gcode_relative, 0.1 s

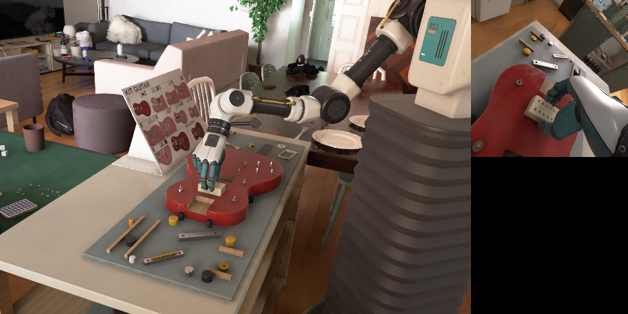R 573 -168 77, 0 0 -100, 60 80 0, 33, tips 15 23 124, 23 71 125, 6 71 125, -10 43 56, -22 42 51. Base. Camera 891 804 604, -34 -85 -40, -94 33 9

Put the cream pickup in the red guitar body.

G91 G1 X0.3 Y0.0 Z-2.4 A0.0 B0.0 C0.0 S18.1
